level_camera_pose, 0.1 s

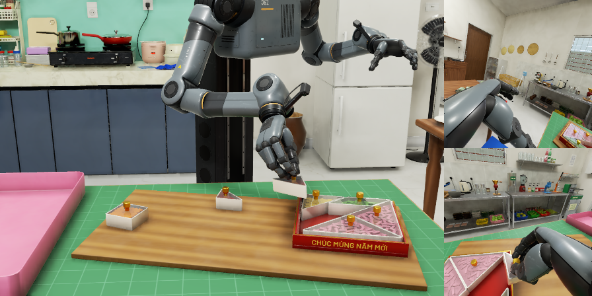R 156 365 1078, 45 83 -32, -58 0 -81, 7, tips 16 35 123, 25 59 124, 6 58 124, -14 43 57. L 520 187 1569, -27 55 -79, -84 27 47, 96, tips 17 13 122, 29 -106 123, 6 -107 125, -18 -107 121. Base. Camera 512, 0 28 96, 100 1 0
R539591520545583468442500419007t500500500i500500500m500500500r500500500 L630547642473555421416527547096t500500500i500500500m500500500r500500500 B500500500

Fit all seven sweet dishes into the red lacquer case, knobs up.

R541591518539583461429500429000t505532485i499483493m500484492r500499500
